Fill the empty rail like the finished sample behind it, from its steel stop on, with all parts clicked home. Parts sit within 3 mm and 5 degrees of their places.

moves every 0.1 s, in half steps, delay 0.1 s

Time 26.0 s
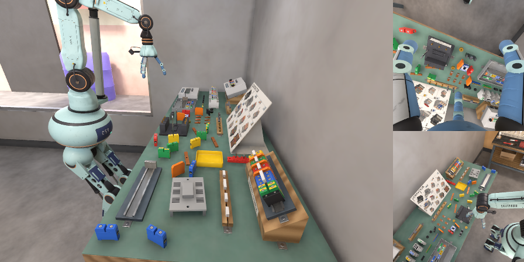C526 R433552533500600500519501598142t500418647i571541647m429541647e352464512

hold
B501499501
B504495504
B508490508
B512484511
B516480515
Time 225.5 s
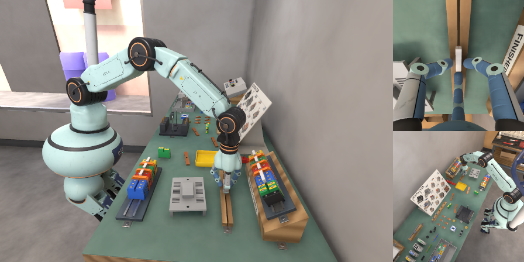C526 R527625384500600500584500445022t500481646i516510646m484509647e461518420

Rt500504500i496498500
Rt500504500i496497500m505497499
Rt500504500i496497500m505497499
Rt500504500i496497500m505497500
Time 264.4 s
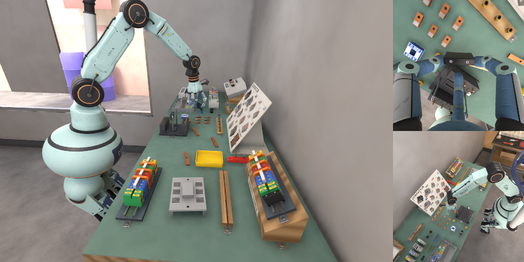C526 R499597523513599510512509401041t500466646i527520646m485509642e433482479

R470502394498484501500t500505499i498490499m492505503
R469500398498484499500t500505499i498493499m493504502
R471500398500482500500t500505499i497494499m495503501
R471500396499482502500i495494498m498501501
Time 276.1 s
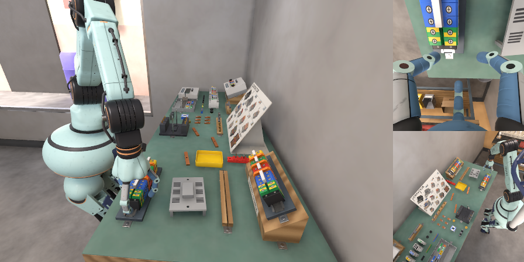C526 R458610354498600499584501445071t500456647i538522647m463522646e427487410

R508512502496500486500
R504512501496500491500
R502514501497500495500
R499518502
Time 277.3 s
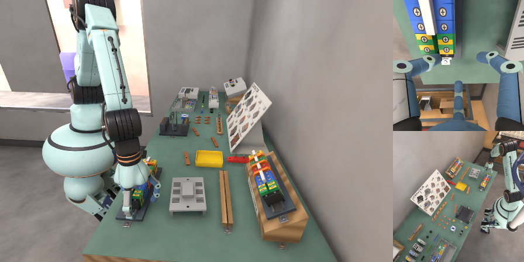C526 R459616355502600498584497445069t500460644i538522647m463522646e428490408

R505538497496500491500t500495505
Rt500494505
hold
R507534498t500493505
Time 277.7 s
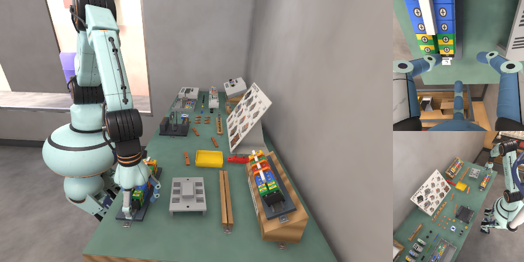C526 R459616355501600498583498445068t500460645i538522647m463522646e428490407

R507514498t500492505
R505494497t500492505
R501486498497498495500t500492503
R494482498499500504500
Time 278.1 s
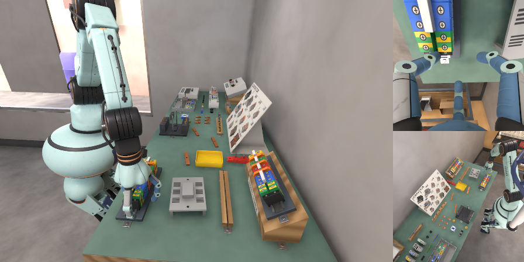C526 R459614354502600498584497445073t500453650i538522647m463522646e427489409

R495474496500500508500t500501499
R495472496502500509500t500505497
R497482497503500505500
hold
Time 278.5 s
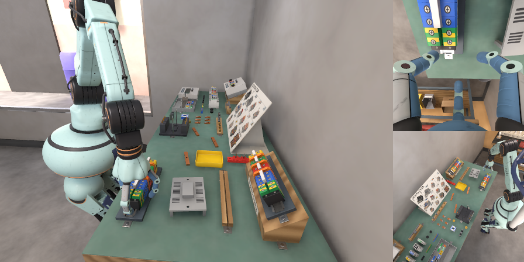C526 R458609354497600499584502445071t500456647i538522647m463522646e427488410

hold
hold
R489504501506500500500
R479506502513500497500
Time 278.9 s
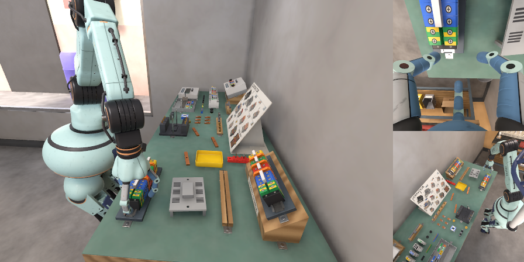C526 R458609354497600500584503445071t500456647i538522647m463522646e427488410

R472508503518500495500
R472512503520500495500
R476518504518500497500
R482526503511500499500
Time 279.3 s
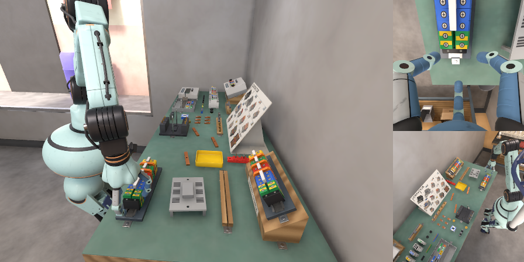C526 R451612355500599515584508446071t500456647i538522647m463522646e424490404

R491532504506500500500
R497534503
R499530502
R499526504
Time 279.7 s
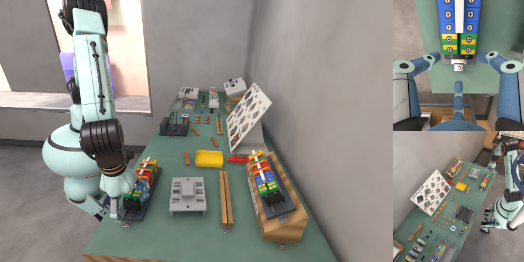C526 R450619356500598518584510446071t500456647i538522647m463522646e426494400

R501516502
R501508502
hold
hold
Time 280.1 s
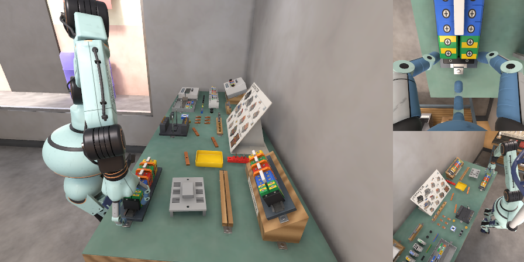C526 R450621356500598517584509446071t500456647i538522647m463522646e426495400

hold
Rt500512500i490494500m510494500
hold
Rt500505500i496497500m503498500
Rt500502499i496497499m503498499
Ri496497498
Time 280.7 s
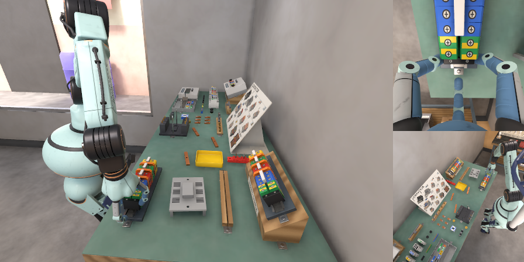C526 R450621356500598517584509446056t500464647i532519647m470517646e426495400

Rt500505499i494496498m505497499
R498498499
hold
R501498498
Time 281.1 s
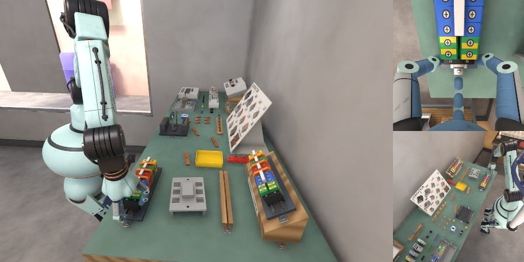C526 R450621356500598517584509446052t500465647i531519647m474515645e426495400

R501498498i495495499
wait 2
Rt500502499i497498499
R500500500t500501500i500500499
Rt500498500i502501500m498501500
R500498500t500496500i504502500m496502500
R500488500t500489500i509505500m488507501
R500474500t500479500i519510500m478513501
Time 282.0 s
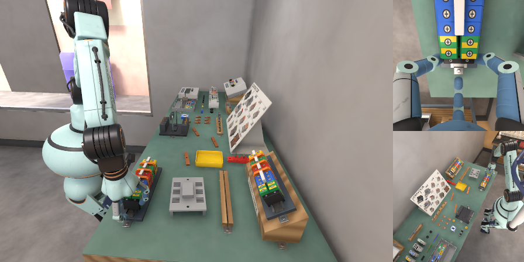C526 R450620356500598517584509446060t500460647i535521647m471517646e426494400

R498456499t500476500i520511500m475514501
R498446499t500483499m481511500
R499458502i507504499
R501472502
